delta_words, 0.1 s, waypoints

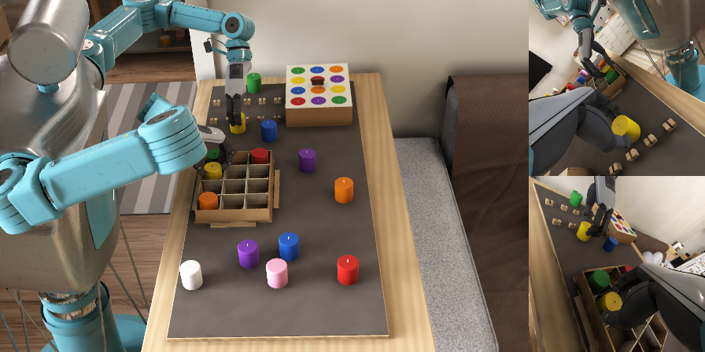R -183 932 1217, 0 100 1, 88 0 47, 34, tips 16 23 124, 24 72 125, 6 73 125. L -132 939 1439, 0 100 0, 3 0 100, 37, tips 15 -22 125, 24 -74 126, 6 -74 125. Base. Camera 997, -4 62 78, 100 6 0

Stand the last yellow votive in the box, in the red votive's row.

R up 1 tipaway 0 close 15t500507498i500497499m500496499 L up 2 close 16t501489498i499507499m500506499 B500500500
